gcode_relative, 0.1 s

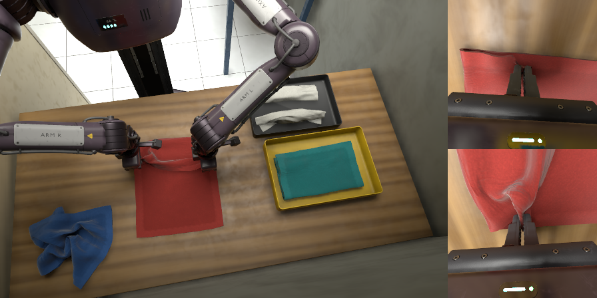R 334 -114 24, -1 0 -100, 99 -17 -1, 5. L 411 104 23, -1 0 -100, 99 -17 -1, 4. Base. Camera 701 29 1012, -30 14 -94, 32 95 3

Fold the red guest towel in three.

T1 G91 G1 X0.3 Y-0.4 Z-0.1 A0.0 B-0.2 C0.0 S0.0
T2 G91 G1 X0.7 Y0.2 Z0.4 A0.1 B-0.3 C0.0 S0.0
